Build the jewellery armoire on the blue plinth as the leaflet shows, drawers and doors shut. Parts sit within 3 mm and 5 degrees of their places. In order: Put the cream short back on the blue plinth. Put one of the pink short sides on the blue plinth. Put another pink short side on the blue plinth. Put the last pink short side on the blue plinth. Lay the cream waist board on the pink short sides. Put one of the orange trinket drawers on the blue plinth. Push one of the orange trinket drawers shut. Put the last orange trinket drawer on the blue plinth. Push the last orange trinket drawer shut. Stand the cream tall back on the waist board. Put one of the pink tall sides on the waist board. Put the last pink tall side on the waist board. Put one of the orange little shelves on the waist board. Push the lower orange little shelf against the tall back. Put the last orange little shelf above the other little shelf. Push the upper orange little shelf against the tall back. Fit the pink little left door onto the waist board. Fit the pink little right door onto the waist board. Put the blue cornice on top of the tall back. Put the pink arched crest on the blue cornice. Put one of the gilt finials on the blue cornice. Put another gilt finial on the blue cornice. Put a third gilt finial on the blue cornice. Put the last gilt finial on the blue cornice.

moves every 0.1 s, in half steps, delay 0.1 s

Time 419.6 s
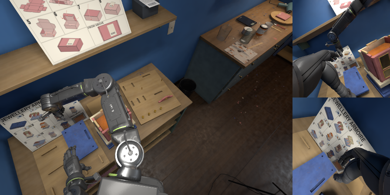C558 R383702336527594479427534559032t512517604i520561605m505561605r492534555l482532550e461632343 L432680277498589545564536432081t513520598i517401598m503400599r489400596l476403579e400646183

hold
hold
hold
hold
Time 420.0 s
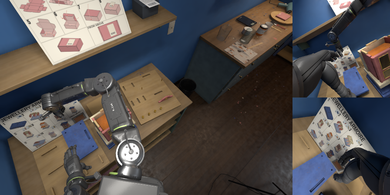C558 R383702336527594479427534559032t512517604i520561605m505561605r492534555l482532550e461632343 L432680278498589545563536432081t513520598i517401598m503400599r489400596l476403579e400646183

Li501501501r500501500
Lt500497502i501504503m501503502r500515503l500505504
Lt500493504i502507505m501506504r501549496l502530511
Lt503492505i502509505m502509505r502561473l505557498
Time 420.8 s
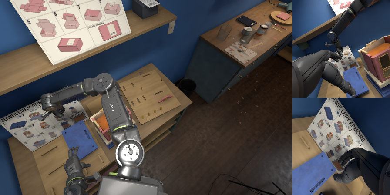C558 R383702336527594479427534559032t512517604i520561605m505561605r492534555l482532550e461632343 L432680277498589545563536432081t514511603i520411604m505410605r492466561l482468556e400646183

R503500499t500498500i500503500m501503500 L501502498t499497501i500505501m500503500r500500495l500500496
R500520500500504500500t500492500i500508500m501508500 L494522504t499492501i500511501m500508500
R496546500500510500500t500487500i500513500m500513500 L483548512t500487501i500514501m500512500
R490578502500516500500t500487500i500513500m500513500 L468580521t500488500i500506500m500512500e508546497
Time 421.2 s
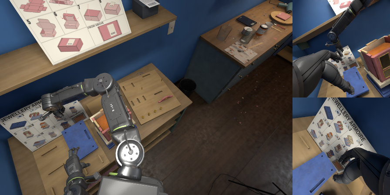C558 R383704336527594478427534559041t512512604i520567605m506567605r492534555l482532550e461632343 L432682278498589545563536432075t512505605i520419605m505416605r492467556l482467551e400646183

R485602504500520500500 L456604528t500496500i500504500m500505500e512556499
R482618505502522501500 L450622532t500499500i500499500e516564503
R484624506502524501500 L449630534t500493500i500504500m500503500l501500499e521568507
R484624506502524501500 L449632534t500498500i500501500m500502500l501500500e525572512
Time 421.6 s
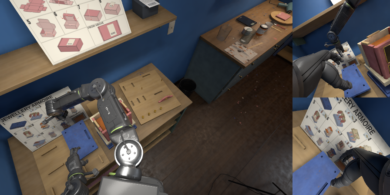C558 R380719337525594476434535566063t512502604i520577605m505577605r492534555l482532550e455637340 L425698283498589545564536432061t513498605i520424606m505423605r492467555l482467550e402654183

R487618505502524501500 L451632535t500496500i500502500m500503500e530572516
R489604504501518503500 L449632534t500501500m500501500e535574519
R493584501501512503500 L448632536e549590518
R498556499 L448630536e564606514
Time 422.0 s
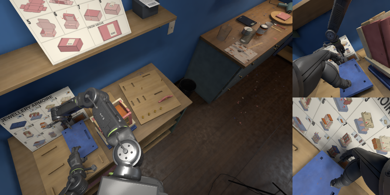C558 R378737338522594473442535574063t512501604i520577605m505577605r492534555l482532550e447646335 L417718289498589545563536432055t513494605i520426606m505426605r492467555l482467550e406665185

R501530498502504501500 L452626533e577614514
L462612524500498500500e579602515
L474594514e572582516
L484564506
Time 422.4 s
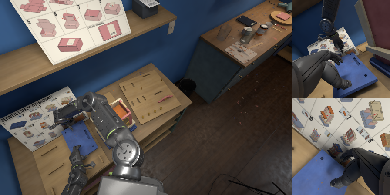C558 R377743338521594473443534575063t512501604i520577605m505577605r492534555l482532550e445650332 L410737295498589545563536431056t513495605i520427606m505426605r492467555l482467550e416681187

hold
L498514499
hold
hold
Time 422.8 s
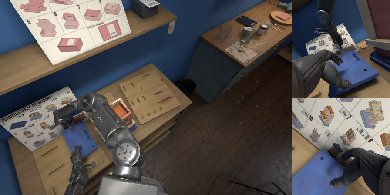C558 R377743338521594473444534575063t512501604i520577605m505577605r492534555l482532550e445651332 L408743295498589545564536432056t513495605i520427606m505426605r492467555l482467550e422687188

hold
R503516499 L503518499e518518504
R501536498 L503536499e537532506
R501548498 L503548499e549540509
R501544498 L502546496e549536509
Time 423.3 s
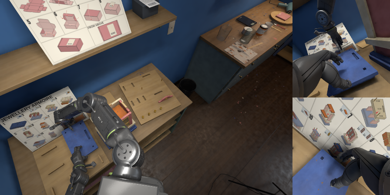C558 R377745338521594473444534575063t512501604i520577605m505577605r492534555l482532550e444652331 L408746295498589545564536432056t513495605i520427606m505426605r492467555l482467550e424690189

R505530494 L500532500
R509516491 L497518503
R510504487 L495506506
R513500486 L493500510
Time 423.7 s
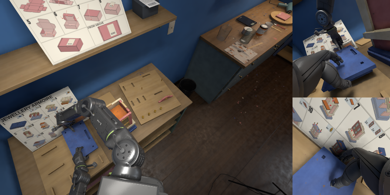C558 R377751338521594473444534575063t512501604i520577605m505577605r492534555l482532550e442656328 L408752296498589545564536432056t513495605i520427606m505426605r492467555l482467550e430694190

R512498484 L492498512
R513498482 L490496513
R512498484 L491496511
R511498485i500498501 L492498507
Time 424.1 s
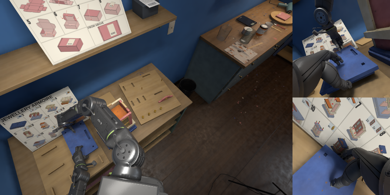C558 R379752336520594473444534575065t512501604i520580605m505580605r492534555l482532550e443655329 L407752298498589545564536432059t513498604i520427606m505426605r492467555l482467550e431693192

Ri500496501m500495500 L496498505t500494501
Ri499493501 Lt500491501
Ri499491501m500491500 Lt499489501
Ri499490502m499490501 Lt499487501
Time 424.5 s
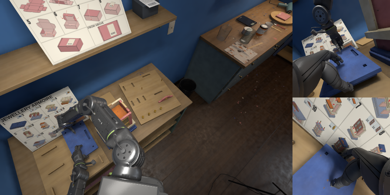C558 R379751335520594474443533575069t512501604i520583604m506584605r492534555l482532550e444655330 L406752299498589545564535432064t513503604i520427606m505426605r492467555l482467550e431693194

Ri499489502m499489501 Lt499485500
Ri499488502m500488501 Lt499484500
Ri500488501m500487500 Lt499482500
Ri500487501 Lt499482500
R507498490i500486501m500486500 L499496502t499481500
R507484490i499486501m500485500 L497480501t499480499
R508466488i499485500 L496462498504500502500t500478499
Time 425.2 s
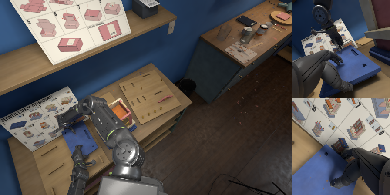C558 R379751336520594474443533576068t512501604i520582605m505582605r492534555l482532550e444655330 L406752299499590544564535432063t513502604i520427606m505426605r492467555l482467550e431693194

R513442482498510499500m499484499 L489438486504510502500t500477499
R517424473498520499500i499484501m499484499e517450525 L481420469504520502500t501476499
R523412464498530499500i499484501m499483499 L472408452502530501500t502474498e408430438
R525406456498534499500i499483501m500483498 L465404442502536501500t503473498e401408437
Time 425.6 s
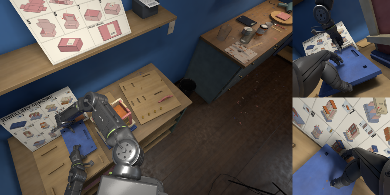C558 R380745335519594473446533578067t512501604i520581604m505581605r492534555l482532550e446650333 L405745297500589545561535430063t511502604i520427606m505426605r492467555l482467550e425690189

R526404453496538498500m500482498 L463400441502538501500t503472498e401386443
R527404451496538498500i499482501m500482498 L461400442502540501500t503472497
R530404450496538498500m500482498 L462398445502540501500t503470497
R529402447496538498500i499481500m500481498 L461398447503540499500t503470496
